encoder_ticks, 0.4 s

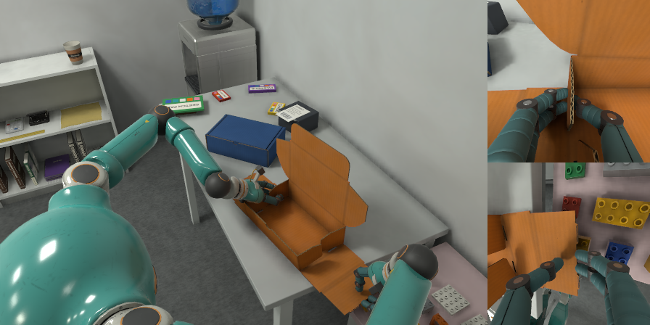R joints 107 75 -71 76 -65 81 -70, 606 -267 17, -3 38 -92, 7 -92 -38, 17, tips 0 -17 145, 12 18 147, -12 17 147. L joints 112 65 -88 125 -155 77 11, 613 128 25, 83 -2 -55, -1 -100 3, 0, tips 0 8 145, 12 -7 146, -12 -7 146. Torso joints 303. Base. Camera 119 -612 855, 36 70 -62, 87 -49 -4
3268,2897,1243,2907,1310,2966,1250,17,0,-17,145,12,18,147,-12,17,147,3328,2792,1051,3473,287,2927,2175,0,0,8,145,12,-7,146,-12,-7,146,303,0,0,2048

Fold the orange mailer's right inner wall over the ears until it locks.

3303,2893,1255,2911,1314,2999,1280,3,0,-17,145,12,13,146,-12,14,146,3319,2787,1044,3468,277,2924,2179,0,0,-5,139,12,3,142,-12,3,141,302,0,0,2048
